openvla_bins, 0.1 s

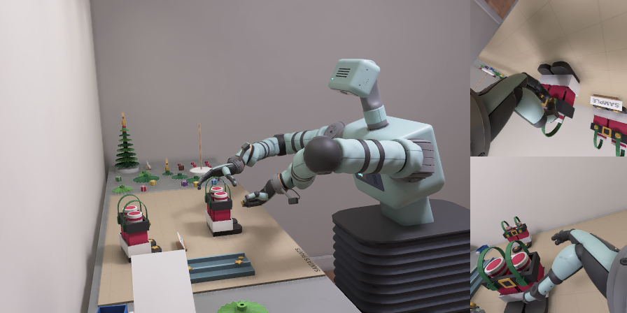R -61 96 1579, -7 62 -78, -99 3 11, 81, tips 13 -20 98, 18 99 98, 3 99 100. L 20 141 1458, -95 19 -26, 15 -45 -88, 2, tips 14 -29 90, 15 -50 92, 6 -36 61. Base. Camera 539, -3 -98 -20

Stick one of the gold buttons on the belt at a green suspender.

128 128 128 128 128 128 255 128 128 128 128 128 128 128 128 128 125 128 133 118 137 131 4 128 128 128 128 128 128 128 128 128 128 128 128
